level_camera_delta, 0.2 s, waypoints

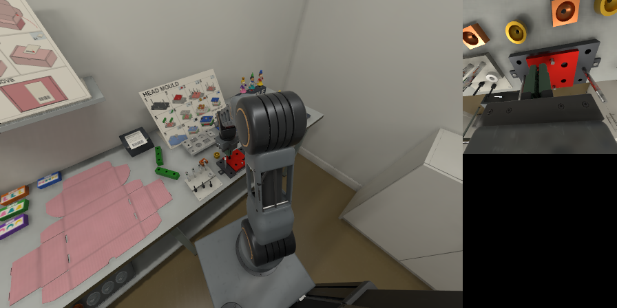R -17 545 486, 0 100 0, 76 0 65, 4. Base. Head -27 49. Camera 611, 0 76 65, 100 0 0

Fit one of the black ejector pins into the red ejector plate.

R500510500499500500497 E502499
